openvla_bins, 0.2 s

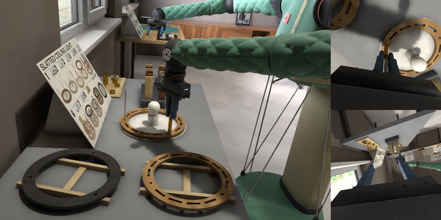R -65 -452 1704, -11 75 -65, 99 10 -6, 66. L 20 14 975, -7 91 40, -66 -35 66, 12. Camera 1259, 8 -91 -41

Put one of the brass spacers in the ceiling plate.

128 128 128 128 128 128 154 128 130 129 128 128 128 20
